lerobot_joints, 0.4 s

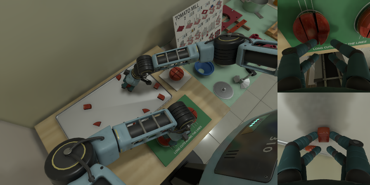R joints 59 13 -87 67 -128 53 117, 562 9 880, 34 23 -91, -57 82 0, 21, tips 19 -18 131, 19 18 131, -19 14 130, -19 -14 130. L joints 70 23 -110 124 -109 73 6, 199 19 927, -23 -4 -97, -14 -99 8, 27, tips 18 21 131, 19 -22 131, -19 -19 131, -19 19 131. Torso joints 825. Base. Camera 247 207 1554, 31 -29 -90, -64 -76 2
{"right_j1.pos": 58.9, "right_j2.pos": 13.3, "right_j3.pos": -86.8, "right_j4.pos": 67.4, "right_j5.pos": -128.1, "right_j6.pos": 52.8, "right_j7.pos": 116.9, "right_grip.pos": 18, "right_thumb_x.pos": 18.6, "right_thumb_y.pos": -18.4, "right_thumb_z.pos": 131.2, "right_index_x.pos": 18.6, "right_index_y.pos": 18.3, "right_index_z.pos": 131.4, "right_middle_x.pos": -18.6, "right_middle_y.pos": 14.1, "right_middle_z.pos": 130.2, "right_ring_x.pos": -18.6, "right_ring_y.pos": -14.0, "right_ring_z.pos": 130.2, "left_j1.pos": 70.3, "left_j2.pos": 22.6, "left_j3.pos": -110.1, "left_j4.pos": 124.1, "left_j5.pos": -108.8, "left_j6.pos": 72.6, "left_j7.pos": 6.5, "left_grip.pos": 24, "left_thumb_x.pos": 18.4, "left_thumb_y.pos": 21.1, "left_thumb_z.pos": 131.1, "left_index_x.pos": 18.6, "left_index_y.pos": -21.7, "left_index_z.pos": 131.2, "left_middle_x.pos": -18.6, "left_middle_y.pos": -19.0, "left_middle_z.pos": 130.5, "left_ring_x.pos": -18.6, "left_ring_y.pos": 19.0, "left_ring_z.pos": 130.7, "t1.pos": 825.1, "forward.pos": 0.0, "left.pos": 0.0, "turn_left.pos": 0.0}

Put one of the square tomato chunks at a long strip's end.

{"right_j1.pos": 64.1, "right_j2.pos": 19.4, "right_j3.pos": -86.7, "right_j4.pos": 80.3, "right_j5.pos": -122.7, "right_j6.pos": 61.9, "right_j7.pos": 108.8, "right_grip.pos": 5, "right_thumb_x.pos": 18.6, "right_thumb_y.pos": -14.2, "right_thumb_z.pos": 130.3, "right_index_x.pos": 18.6, "right_index_y.pos": 12.1, "right_index_z.pos": 129.6, "right_middle_x.pos": -18.6, "right_middle_y.pos": 13.0, "right_middle_z.pos": 129.8, "right_ring_x.pos": -18.6, "right_ring_y.pos": -12.9, "right_ring_z.pos": 129.8, "left_j1.pos": 72.7, "left_j2.pos": 27.4, "left_j3.pos": -106.4, "left_j4.pos": 124.9, "left_j5.pos": -104.4, "left_j6.pos": 74.3, "left_j7.pos": 10.5, "left_grip.pos": 23, "left_thumb_x.pos": 18.4, "left_thumb_y.pos": 20.8, "left_thumb_z.pos": 130.9, "left_index_x.pos": 18.6, "left_index_y.pos": -21.2, "left_index_z.pos": 131.3, "left_middle_x.pos": -18.6, "left_middle_y.pos": -20.0, "left_middle_z.pos": 130.8, "left_ring_x.pos": -18.6, "left_ring_y.pos": 20.4, "left_ring_z.pos": 130.7, "t1.pos": 825.1, "forward.pos": 0.0, "left.pos": 0.0, "turn_left.pos": 0.0}
